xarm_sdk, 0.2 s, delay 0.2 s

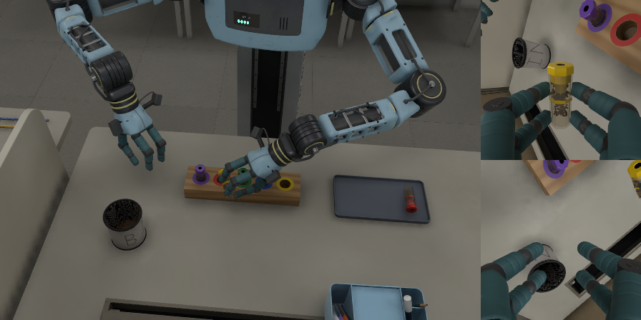R 505 -200 193, 23 29 -93, 42 83 36, 36, tips 18 -26 131, 19 26 131, -19 26 131, -19 -26 131. L 507 -2 143, 26 -71 -66, -47 50 -73, 17, tips 19 16 130, 19 -17 131, -19 -17 131, -19 16 130. Base. Camera 1200 158 1052, -64 -13 -75, -20 98 0
right.set_servo_cartesian([504.9, -199.6, 193.2, 158.7, 3.7, 151.6])
right.set_gripper_position(274)
right.move_thumb(18.2, -26.4, 131.3)
right.move_index(18.6, 25.8, 131.3)
right.move_middle(-18.6, 25.5, 131.0)
right.move_ring(-18.6, -25.6, 131.1)
left.set_servo_cartesian([507.5, -1.6, 143.3, -132.1, -11.8, -149.6])
left.set_gripper_position(128)
left.move_thumb(19.1, 16.1, 129.8)
left.move_index(18.6, -16.9, 131.0)
left.move_middle(-18.6, -16.8, 130.7)
left.move_ring(-18.6, 16.4, 130.5)
base.move(0.0, 0.0, 0.0)

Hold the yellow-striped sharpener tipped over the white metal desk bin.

right.set_servo_cartesian([529.9, -235.8, 207.6, 151.6, 0.4, 142.4])
right.move_index(18.6, 25.7, 131.3)
right.move_middle(-18.6, 24.9, 130.5)
right.move_ring(-18.6, -24.9, 130.6)
left.set_servo_cartesian([548.6, -111.7, 152.2, -118.5, -11.1, -145.2])
left.set_gripper_position(17)
left.move_thumb(18.8, -16.5, 109.0)
left.move_index(18.6, 30.4, 91.4)
left.move_middle(-18.6, 29.6, 92.1)
left.move_ring(-18.6, -30.6, 92.5)
base.move(-0.2, 0.1, 0.0)
